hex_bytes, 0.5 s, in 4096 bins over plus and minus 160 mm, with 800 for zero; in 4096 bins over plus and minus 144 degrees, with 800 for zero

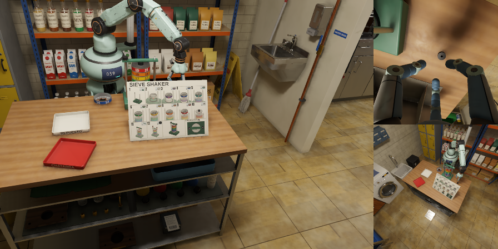R 8 746 1488, -1 100 1, 100 1 9, 46, tips 0 -31 147, 27 16 147, -27 16 146. Base. Camera 879, 5 57 82, 100 -8 0

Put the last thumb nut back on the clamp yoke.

800919B62800802747AC3800800800800800800800800800800800800
